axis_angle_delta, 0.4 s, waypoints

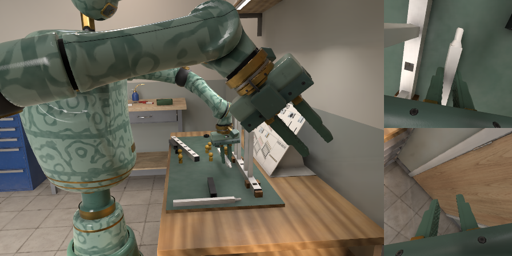R 510 -521 340, 67 -10 -73, 66 -36 66, 28. L 496 140 66, 6 0 -100, -100 -6 -6, 15. Base. Camera 319 -891 455, 4 97 -23, 100 -5 -3

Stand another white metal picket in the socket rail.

right position: 0.0 0.0 0.0
left position: -1.1 0.4 4.3; rotation: -0.18 -0.69 0.70 28.4; gripper: 0.0
base: 0.0 0.0 0.0
